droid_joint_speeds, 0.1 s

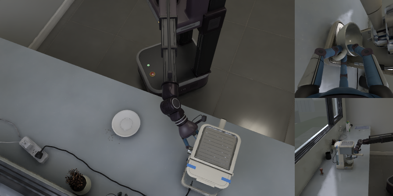R joints -69 167 167 47 -51 1, 261 916 90, -29 80 -53, 72 54 42, 15, tips 0 -13 146, 14 8 147, -15 8 146. Torso joints 590. Camera 530 1153 1262, -10 -44 -89, -93 35 -7

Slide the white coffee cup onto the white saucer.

[0.01, -0.010, -0.010, 0.04, 0.01, -0.03, 1.00, 0.000, 0.000, 0.000, 0.000, 0.000, 0.000, 0.000, 0.000, 0.000, 0.000]
